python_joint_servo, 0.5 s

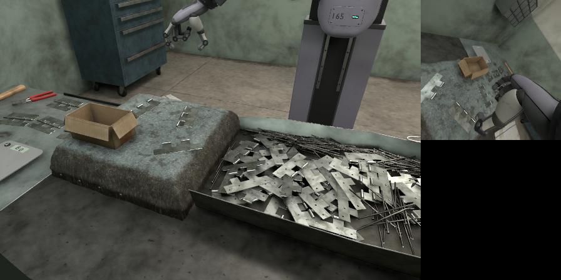R joints 165 28 -8 121 95 52 -61, 423 -356 325, 0 1 -100, 29 -96 0, 38, tips 12 5 96, 12 74 96, 5 36 62, -8 34 56. Torso joints 593. Camera 1054 -22 518, -77 -33 -55, -39 92 0
arm.servo_j([2.871, 0.482, -0.138, 2.111, 1.655, 0.902, -1.071])
arm.gripper.move(0.038)
arm.move_thumb(0.012, 0.005, 0.096)
arm.move_index(0.012, 0.074, 0.096)
arm.move_middle(0.005, 0.036, 0.062)
arm.move_ring(-0.008, 0.034, 0.056)
torso.move(0.593)

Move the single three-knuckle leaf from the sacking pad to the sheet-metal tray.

arm.servo_j([2.875, 0.485, -0.159, 2.108, 1.656, 0.909, -1.058])
arm.move_thumb(0.012, 0.004, 0.096)
arm.move_index(0.012, 0.074, 0.097)
arm.move_ring(-0.009, 0.034, 0.055)
